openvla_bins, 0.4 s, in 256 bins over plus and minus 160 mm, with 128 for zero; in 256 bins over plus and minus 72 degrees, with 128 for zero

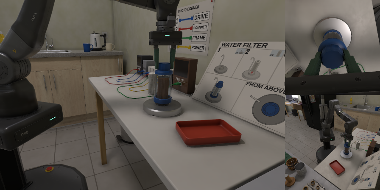R 81 -111 626, 0 95 30, -99 4 -13, 46. Camera 1033, 1 -95 -31

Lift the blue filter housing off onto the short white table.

128 126 127 130 47 102 78
